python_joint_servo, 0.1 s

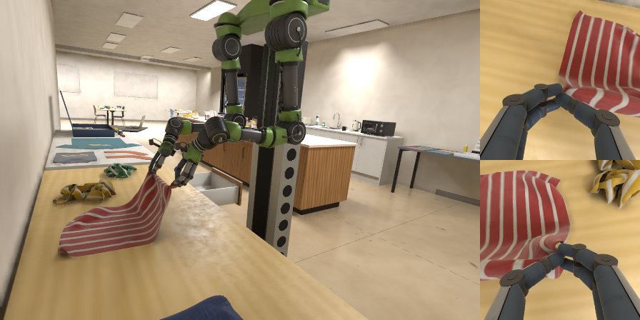R joints 2 -17 107 43 -65 73, 462 -169 976, 49 -4 -87, -9 -100 0, 0, tips 0 -4 141, 12 6 144, -12 6 145. L joints -1 -18 114 40 -69 79, 462 156 1018, 49 4 -87, 8 -100 0, 0, tips 0 3 140, 12 -5 144, -12 -6 144. Torso joints 837. Base. Camera 784 1032 1309, -54 -81 -21, -84 54 7
right.servo_j([0.031, -0.304, 1.870, 0.750, -1.139, 1.270])
right.gripper.move(0.000)
right.move_thumb(0.000, -0.004, 0.141)
right.move_index(0.012, 0.006, 0.144)
right.move_middle(-0.012, 0.006, 0.145)
left.servo_j([-0.010, -0.309, 1.995, 0.706, -1.208, 1.377])
left.gripper.move(0.000)
left.move_thumb(0.000, 0.003, 0.140)
left.move_index(0.012, -0.005, 0.144)
left.move_middle(-0.012, -0.006, 0.144)
torso.move(0.837)
base.move(0.000, 0.000, 0.000)

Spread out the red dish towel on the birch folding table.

right.servo_j([0.036, -0.352, 1.817, 0.764, -1.122, 1.244])
right.move_thumb(0.000, 0.013, 0.132)
right.move_index(0.012, -0.009, 0.137)
right.move_middle(-0.012, -0.010, 0.136)
left.servo_j([-0.005, -0.377, 1.951, 0.722, -1.186, 1.350])
left.move_thumb(0.000, -0.013, 0.131)
left.move_index(0.012, 0.009, 0.137)
left.move_middle(-0.012, 0.009, 0.137)
